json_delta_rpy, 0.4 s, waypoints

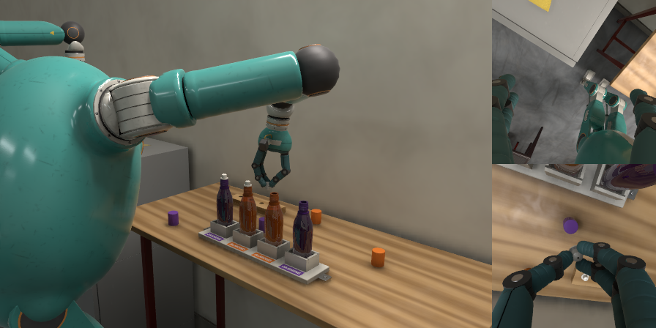R 468 -200 142, -4 13 -99, -33 93 14, 2, tips 0 -9 145, 12 11 147, -12 9 147. L 258 430 296, -1 0 -100, 49 -87 0, 126, tips 0 75 145, 12 -74 147, -12 -74 147. Base. Camera -402 -961 501, 69 67 -26, 70 -72 0

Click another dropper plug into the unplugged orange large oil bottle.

{"right": {"position": {"x": -61.8, "y": -70.0, "z": 44.7}, "rotation": {"roll": 1.2, "pitch": 0.6, "yaw": 0.0}, "grip": 0.00, "thumb": {"thumb_x": 0.0, "thumb_y": 0.8, "thumb_z": 0.0}, "index": {"index_x": 0.0, "index_y": -2.0, "index_z": -1.1}, "middle": {"middle_x": 0.0, "middle_y": -2.0, "middle_z": -1.0}}, "left": {"position": {"x": -0.2, "y": 0.0, "z": -0.1}, "rotation": {"roll": 0.1, "pitch": 0.0, "yaw": 0.0}}, "base": {"forward": -0.1, "left": -0.1, "turn_left": 0.0}}
